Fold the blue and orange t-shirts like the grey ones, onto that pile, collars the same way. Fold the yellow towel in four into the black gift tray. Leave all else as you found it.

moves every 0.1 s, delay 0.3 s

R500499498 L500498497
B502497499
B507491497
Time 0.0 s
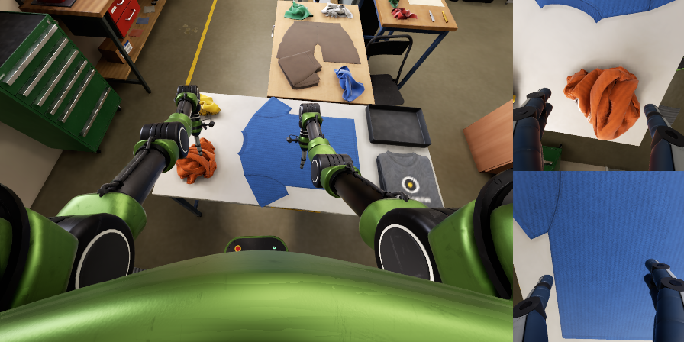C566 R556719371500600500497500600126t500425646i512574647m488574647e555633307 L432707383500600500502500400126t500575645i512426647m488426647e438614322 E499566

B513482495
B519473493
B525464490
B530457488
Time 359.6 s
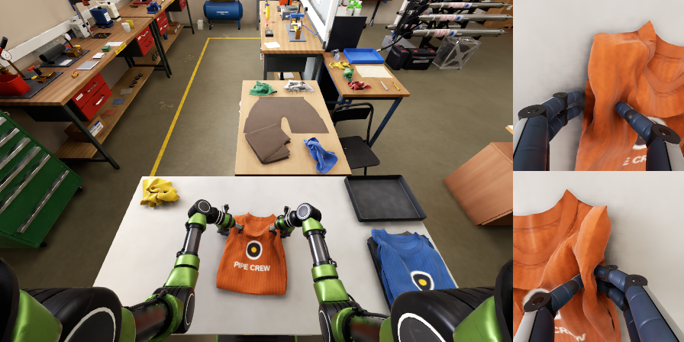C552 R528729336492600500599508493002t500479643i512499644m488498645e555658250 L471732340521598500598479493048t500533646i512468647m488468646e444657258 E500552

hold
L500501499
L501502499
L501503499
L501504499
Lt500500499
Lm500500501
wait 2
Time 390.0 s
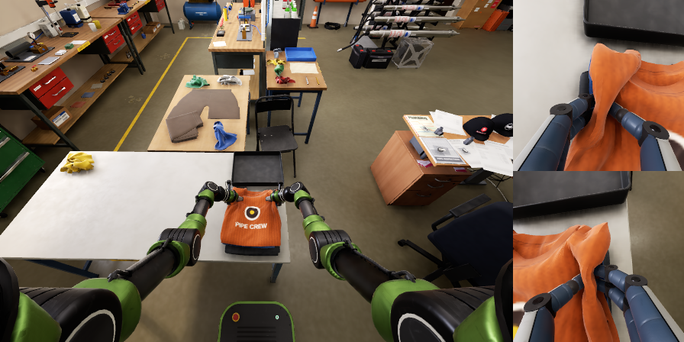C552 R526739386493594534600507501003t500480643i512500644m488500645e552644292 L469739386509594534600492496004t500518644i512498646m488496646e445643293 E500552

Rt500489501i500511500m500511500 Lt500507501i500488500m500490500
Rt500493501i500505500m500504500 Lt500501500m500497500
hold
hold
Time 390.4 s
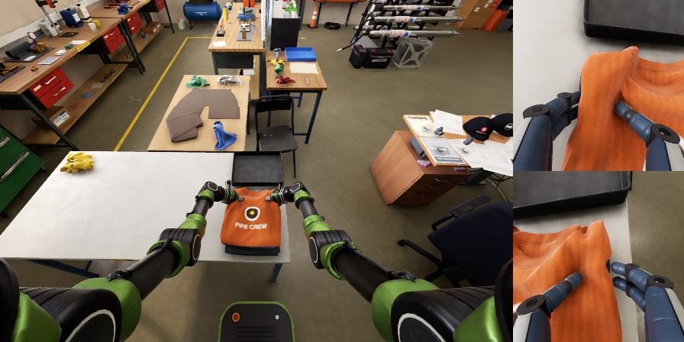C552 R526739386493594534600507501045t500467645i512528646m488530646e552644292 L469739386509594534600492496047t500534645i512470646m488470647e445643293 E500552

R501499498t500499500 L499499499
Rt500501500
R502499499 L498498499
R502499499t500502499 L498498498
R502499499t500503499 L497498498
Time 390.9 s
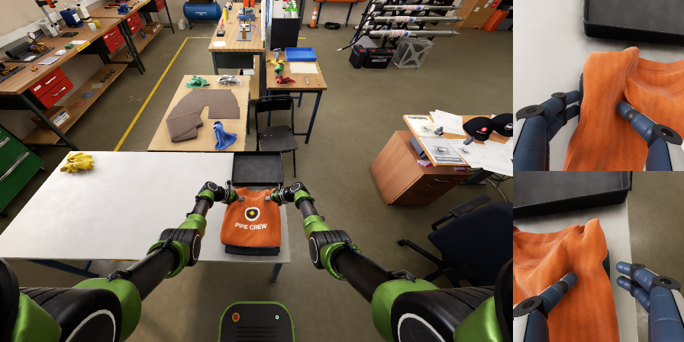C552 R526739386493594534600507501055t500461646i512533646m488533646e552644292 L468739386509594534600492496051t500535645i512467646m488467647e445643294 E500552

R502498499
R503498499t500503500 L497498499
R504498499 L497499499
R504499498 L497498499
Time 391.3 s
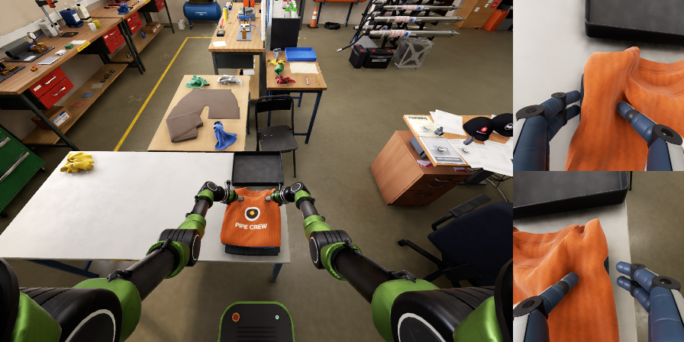C552 R527739386493594534600507501052t500464645i512533646m488533646e553644292 L468739386509593534600492496051t500535645i512467646m488467647e445643293 E500552

R504499498 L497498499
R504498498 L496498498
R505498499 L496498498
R505497499 L495498498
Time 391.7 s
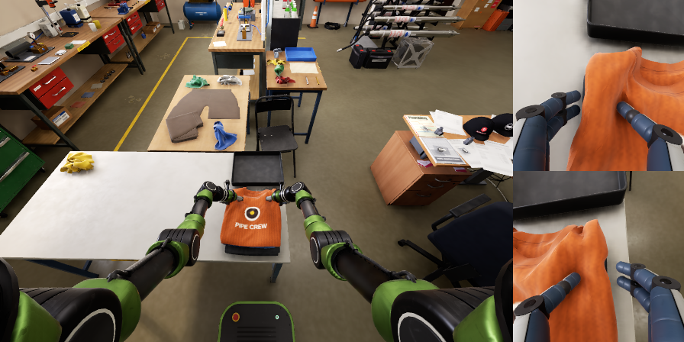C552 R528738386493594534600507501050t500466645i512533646m488533646e553644292 L467738386509593534600492496051t500535645i512467646m488467647e444643293 E500552

R507494498 L493494499
R508490497 L491489498
R511483496 L489483497
R513478494 L487478494
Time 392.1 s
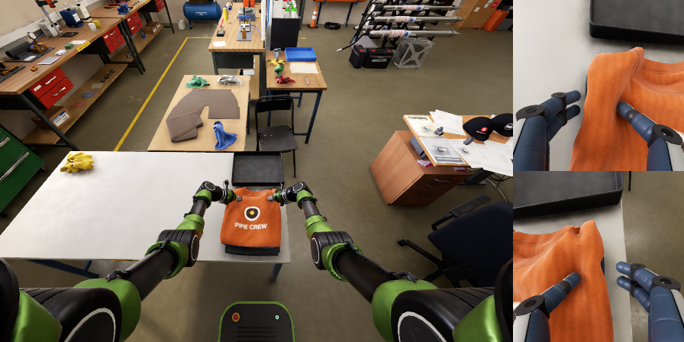C552 R529738386493594534600507501050t500466645i512533646m488533646e553644291 L466738386509594534600492496051t500535645i512467646m488467647e444643293 E500552

R514474492 L487474492499500500500
R513472490499500500500 L487472490
R512470487 L488470487
R511467484498500500500 L489468483498500500500
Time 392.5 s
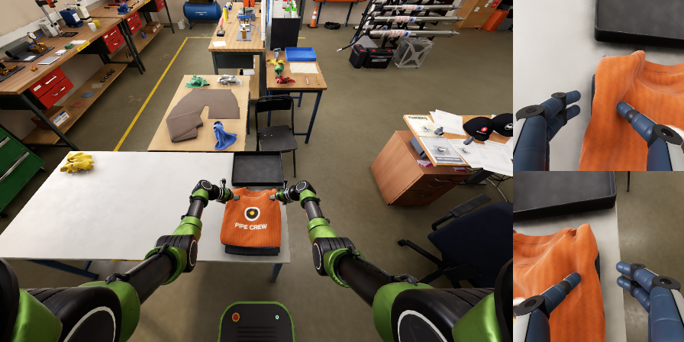C552 R533733385493594534600507501050t500466645i512533646m488533646e555648285 L462733386509593534600492496051t500535645i512467646m488467647e442647287 E500552

R511465478 L490464479
R511462475498499500500 L490461475498500500500
R511459471 L490458471
R511458470498500499500 L490459470498500500500
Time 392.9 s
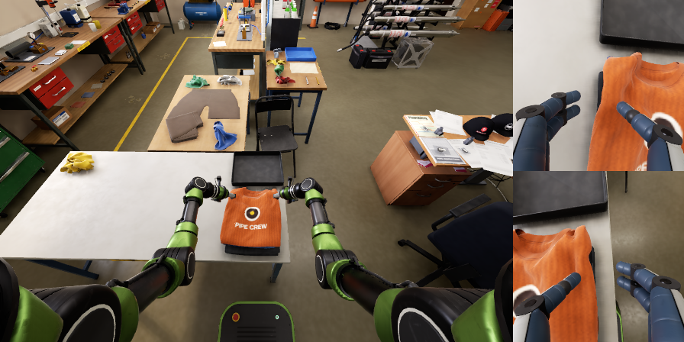C552 R537723381493594533600507501050t500466645i512533646m488533646e556651277 L458723381509594533600492496051t500535645i512467646m488467647e442651278 E500552

R507469477 L494470478
R504483487 L497483488
hold
hold
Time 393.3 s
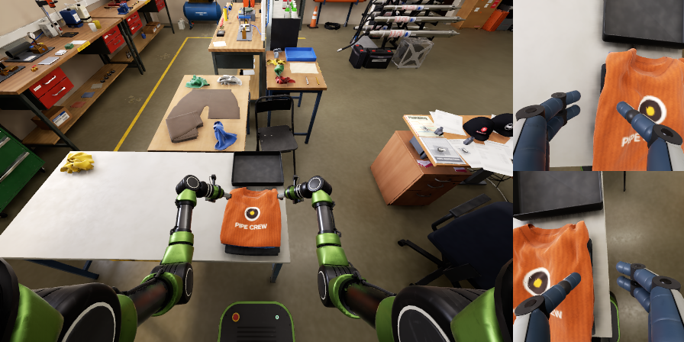C552 R540711373493595532600507502050t500466645i512533646m488533646e557654269 L455711374509594532600492496051t500535645i512467646m488467647e442654271 E500552

hold
hold
L500499498 B500501500
B501504500
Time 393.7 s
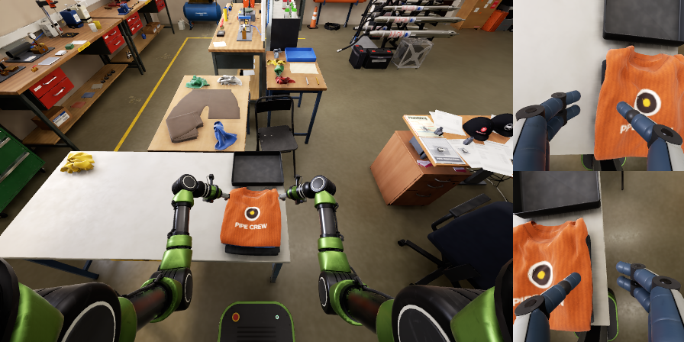C552 R542707371494595531600506501050t500466645i512533646m488533646e557655267 L454707371509595531600492496051t500535645i512467646m488467647e442654269 E500552

B502508500
B503512500
B505517500
B506521500
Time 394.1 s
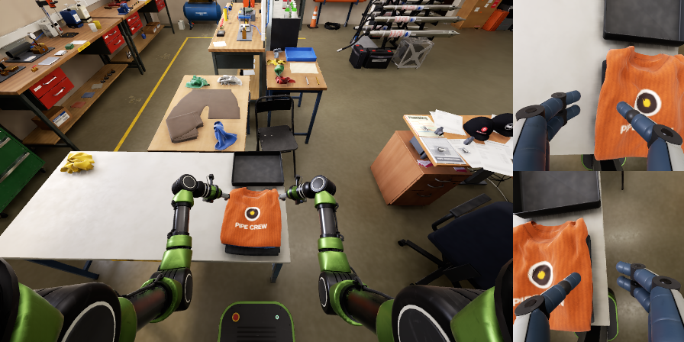C552 R541707370493595531600507501050t500466645i512533646m488533646e556655267 L454707371509595531600492496051t500535645i512467646m488467647e441654269 E500552

B506525500
B507529500
B509533500
B510536500
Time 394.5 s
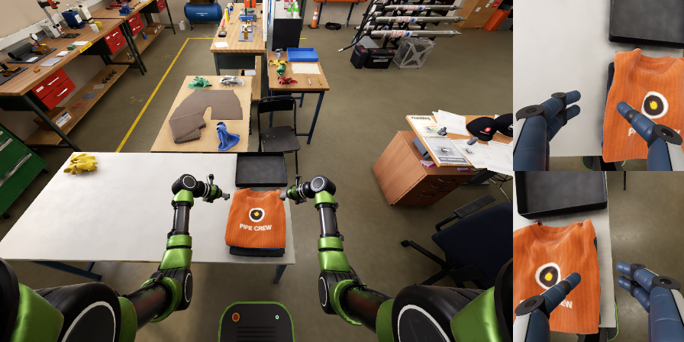C552 R541707371493595531600507501050t500466645i512533646m488533646e556655267 L453707371509595531600492496051t500535645i512467646m488467647e441654269 E500552

B510540500
B511543500
B512547500
B513550500
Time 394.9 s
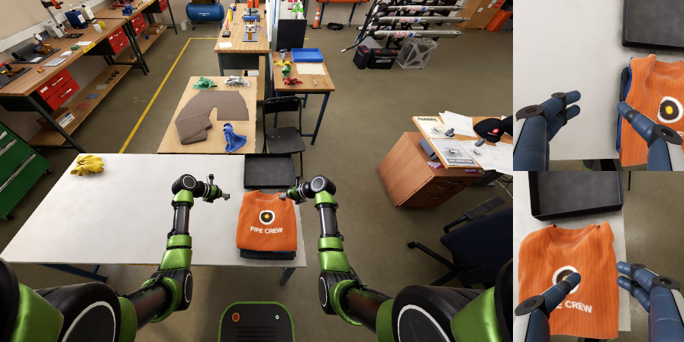C552 R541707371493595531600507501050t500466645i512533646m488533646e556655267 L454707371509595531600492496051t500535645i512467646m488467647e441654269 E500552

B514553500
B514555500
B515558500
B516561500
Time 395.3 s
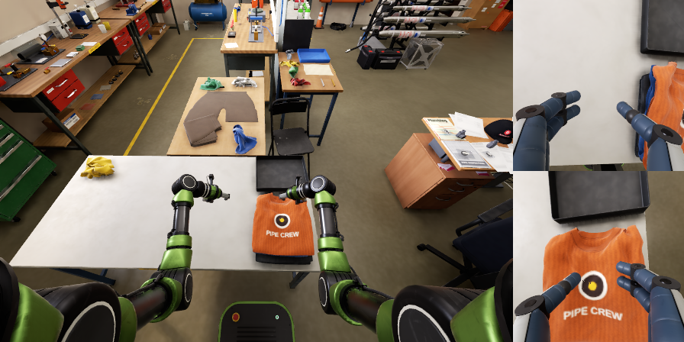C552 R541707370493595531600507501050t500466645i512533646m488533646e556655267 L454707371509595531600492496051t500535645i512467646m488467647e441654269 E500552

B516563500
B517564500
B517566500
B518568500
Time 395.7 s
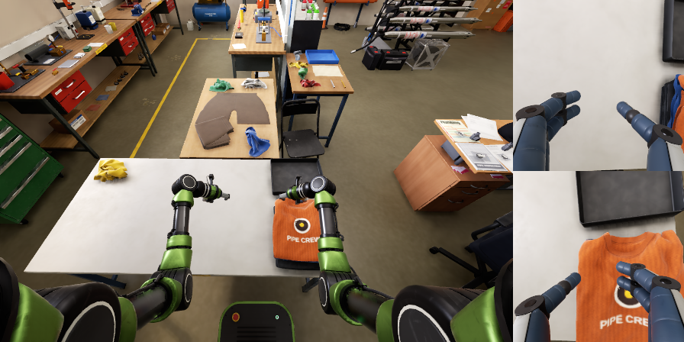C552 R541707370493595531600507501050t500466645i512533646m488533646e556655267 L454707371509595531600492496051t500535645i512467646m488467647e441654269 E500552

B518569500
B518569500
B518570500
B518571500
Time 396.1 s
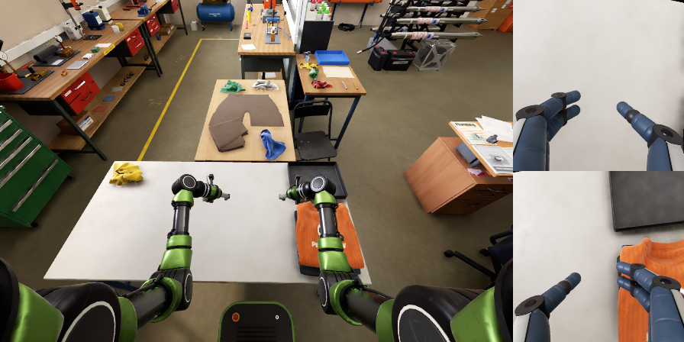C552 R541707370494595531600506501050t500466645i512533646m488533646e556655267 L454707371509595531600492496051t500535645i512467646m488467647e441654269 E500552

B518571500
B519571500
B519570500
B518570500
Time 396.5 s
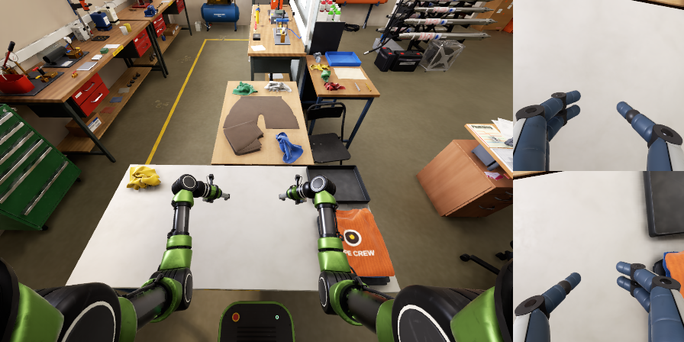C552 R541707370494595531600506501050t500466645i512533646m488533646e557655267 L454707371509595531600492496051t500535645i512467646m488467647e441654268 E500552

B518569500
B518568500
B517566500
B516565500
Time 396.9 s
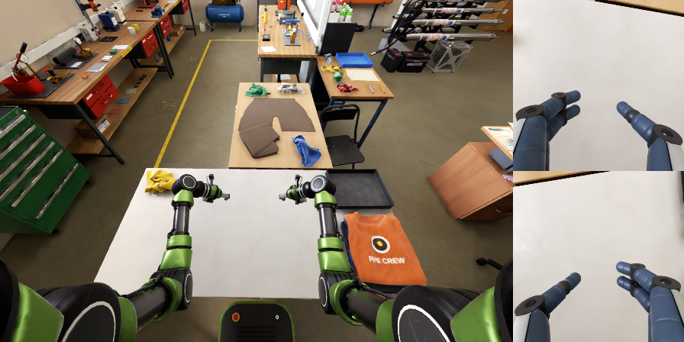C552 R542707370494595531600506501050t500466645i512533646m488533646e557655267 L454707371509595530600492496051t500535645i512467646m488467647e442654268 E500552

B516563500
B516561500
B516558500
B515556500
